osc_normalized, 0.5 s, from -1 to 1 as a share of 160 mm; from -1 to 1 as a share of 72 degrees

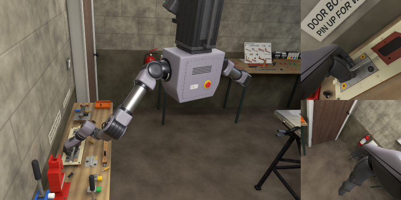R 454 -396 1216, 0 0 -100, 100 0 0, 96, tips 15 -12 123, 26 105 124, 5 106 125, -16 106 122, -40 102 103. L 257 636 890, 0 2 -100, -35 -94 -2, 14, tips 15 -31 124, 22 -60 126, 5 -60 125, -12 -42 56, -28 -40 51. Base. Camera -965 788 1892, 77 -43 -46, -46 -88 5

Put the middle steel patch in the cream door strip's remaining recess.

[0.000, 0.000, 0.000, 0.000, 0.000, 0.000, -1.00, 0.000, 0.000, 0.000, 0.000, 0.000, 0.000, 0.000, 0.000, 0.000, 0.000, 0.000, 0.000, 0.000, 0.000, 0.000, -0.018, -0.014, 0.065, 0.000, 0.000, 0.000, 0.51, -0.001, 0.028, 0.000, 0.007, -0.037, 0.000, 0.000, -0.043, 0.000, 0.002, 0.009, 0.047, 0.001, 0.005, 0.031, 0.000, 0.000, 0.000]
